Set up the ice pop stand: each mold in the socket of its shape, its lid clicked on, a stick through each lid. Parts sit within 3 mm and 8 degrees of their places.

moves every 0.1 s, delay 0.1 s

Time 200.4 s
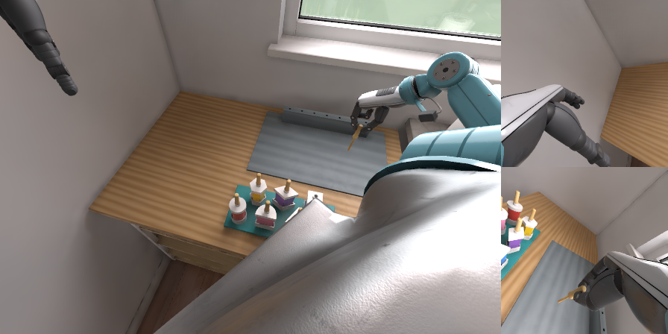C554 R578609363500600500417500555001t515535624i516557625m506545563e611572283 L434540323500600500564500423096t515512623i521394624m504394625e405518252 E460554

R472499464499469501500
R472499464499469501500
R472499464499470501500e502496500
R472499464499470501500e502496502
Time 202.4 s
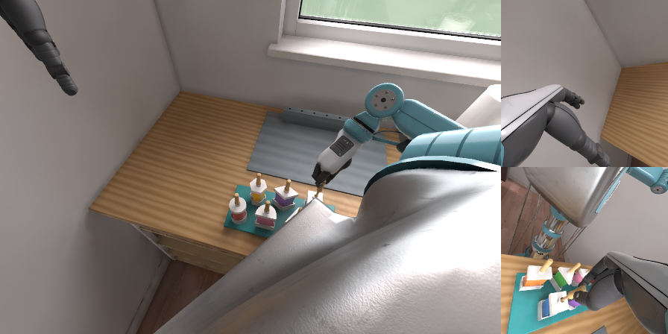C554 R547618325495600497414495448001t516535624i516557625m506545562e611572286 L434540323500600500564500423096t515512623i521394624m504394625e405518252 E460554

R500521500
R500511500
hold
hold
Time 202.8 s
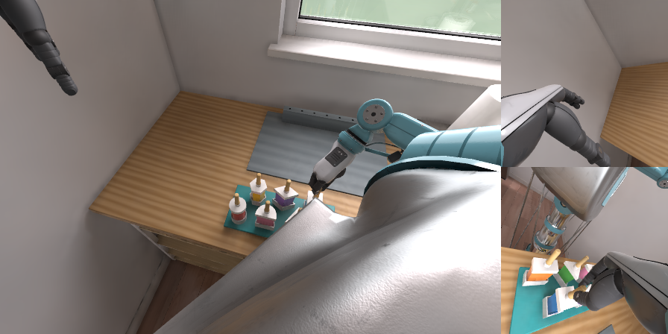C554 R547627325495600498414495448001t516535623i516557625m506545562e609574285 L434540323500600500564500423096t515512623i521394624m504394625e406518252 E460554

hold
Rt501506499i501493498
R500501500t500502499i500498499
Rt500499500i500501500
Rt500499500
Rt500498500i500502500
Rt500498500i499502500
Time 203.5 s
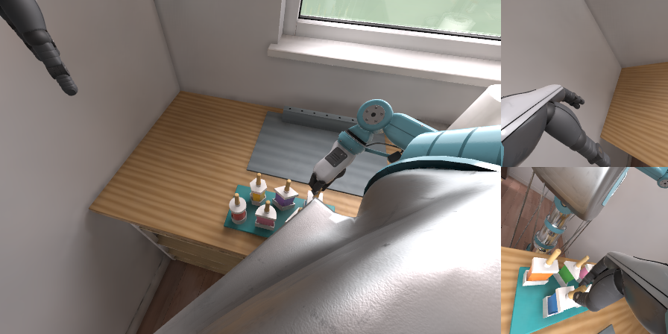C554 R547628325496600498414495448003t516534624i516558625m506545562e609574285 L434540323500600500564500423096t515512623i521394624m504394625e406518252 E460554

Rt500498500i499503500
Ri499503500m500500502
R500497500t500498500i500504500
R500483500t500497500i500504500m500499507
R500467501m500497506
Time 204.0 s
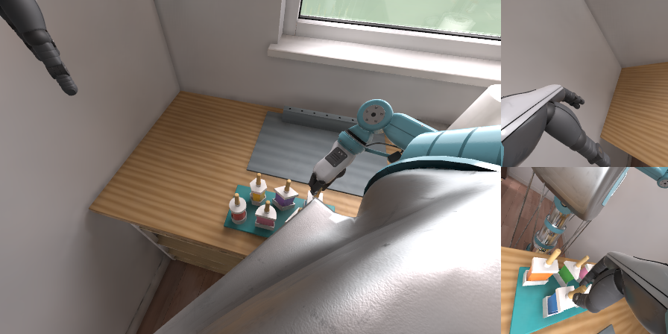C554 R547627325495600498414495449007t515532624i515562625m506545564e609574285 L434540323500600500564500423096t515512623i521394624m504394625e405518252 E460554

R502457506t500498501m500499507
R506457515t500496501i500503500m500501504e504486515
R511469530t500491500i500508500m500501504e501485524
R516483544t500486500i500513500e497485532
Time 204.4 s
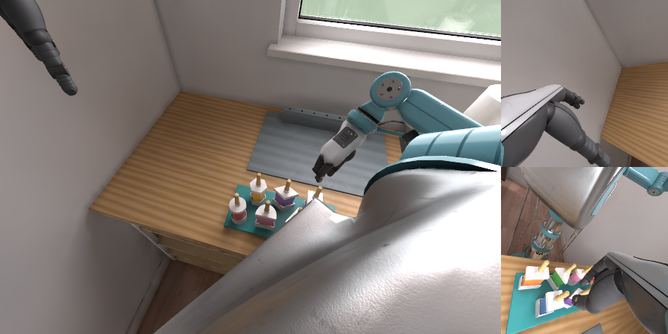C554 R548613327495600498414495449010t515529624i515566625m506543571e611570288 L434539323500600500564500423096t515512623i521394624m504394625e406518252 E460554

R518491551t500483500i500517500e494484535
R518495550500500500500t500487500m500500501e493482534
R517496548t500492500e492479533
R516497543
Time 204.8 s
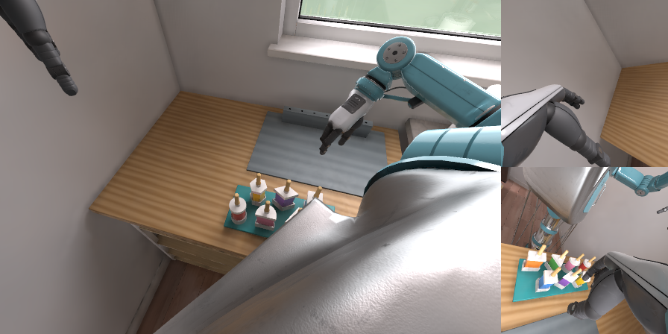C554 R556606347495600497414494448036t515512625i515583625m506544574e609563302 L434540323500600500564500423096t515512623i521394624m504394625e405518252 E460554

R510498527
R504500510
hold
hold
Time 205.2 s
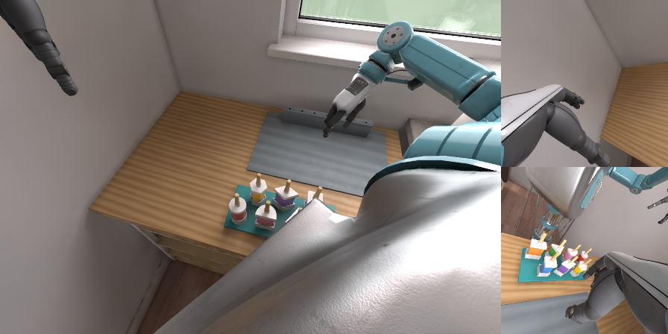C554 R560605359495600497414494449041t515508624i516585625m506544574e606557311 L434540323500600500564500423096t515512623i521394624m504394625e406518252 E460554

hold
hold
R499500500
hold
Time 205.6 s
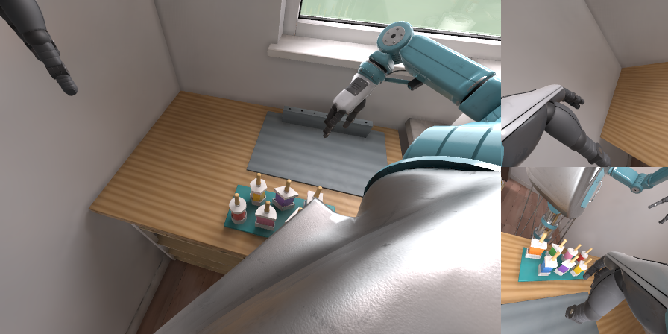C554 R560605359495600498414495449041t515508624i516585625m506544574e607557311 L434540323500600500564500423096t515512623i521394624m504394625e406518252 E460554

R499500500
hold
hold
hold
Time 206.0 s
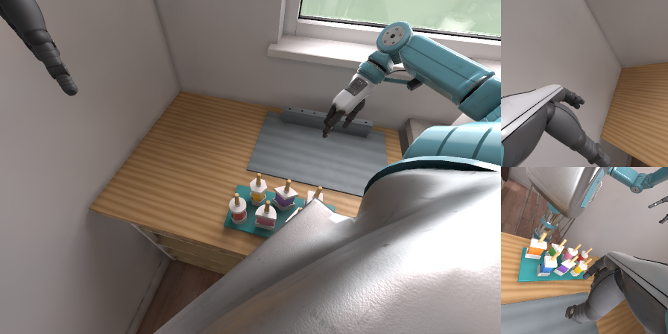C554 R560605359495600498414495449041t515508624i516585625m506544574e606557311 L434540323500600500564500423096t515512623i521394624m504394625e406518252 E460554

hold
hold
hold
hold
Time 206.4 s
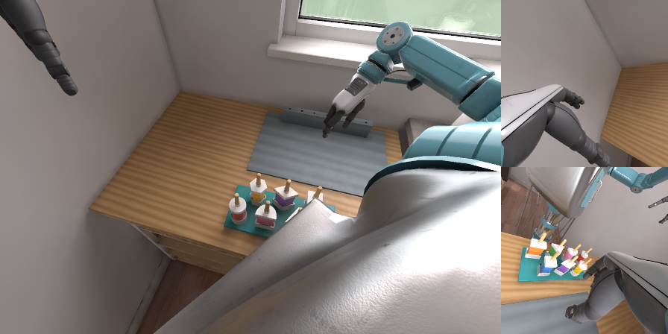C554 R560605359495600498414495449041t515508624i516585625m506544574e606557311 L434540323500600500564500423096t515512623i521394624m504394625e405518252 E460554

done
